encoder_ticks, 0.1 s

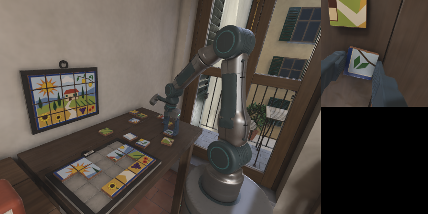R joints 26 8 129 2 39 68, 390 -170 876, 7 -1 -100, 99 -9 7, 55. Torso joints 46. Base. Camera 27 610 1332, 44 -83 -35, -86 -50 10
2343,2134,3515,2066,2496,2820,55,46,0,0,2048

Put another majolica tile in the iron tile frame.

2344,2118,3505,2066,2523,2820,49,46,0,0,2048
